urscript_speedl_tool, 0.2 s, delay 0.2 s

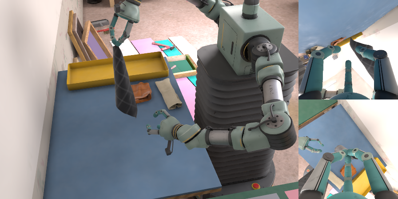R -149 530 1025, -43 83 -36, -56 7 83, 0, tips 0 -7 147, 7 1 146, -9 5 147. L -22 855 919, -56 38 74, -79 0 -61, 44, tips 0 30 147, 26 -15 147, -26 -15 146. Base. Camera 961, -3 62 78, 100 5 0

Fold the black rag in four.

speedl(in_tool([0.000, 0.000, 0.000, 0.00, 0.00, 0.00]), a=5) # right
rq_move(239) # right
set_thumb([0.000, 0.000, 0.000]) # right
set_index([0.000, 0.000, 0.000]) # right
set_middle([0.000, 0.000, 0.000]) # right
speedl(in_tool([0.000, 0.000, 0.000, 0.00, 0.00, 0.00]), a=5) # left
rq_move(175) # left
set_thumb([0.000, 0.000, 0.000]) # left
set_index([0.000, 0.000, 0.000]) # left
set_middle([0.000, 0.000, 0.000]) # left
set_base([0.000, 0.000, 0.00])
